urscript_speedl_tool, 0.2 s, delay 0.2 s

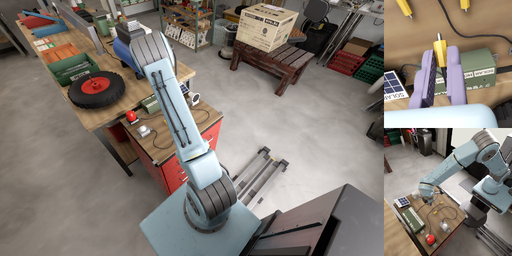R -142 625 662, -2 100 -3, -77 -4 -64, 13. Camera 1494, 0 79 62, 100 0 0

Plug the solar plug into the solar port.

speedl(in_tool([-0.055, 0.032, -0.001, 0.02, -0.70, -0.03]), a=5)
rq_move(255)
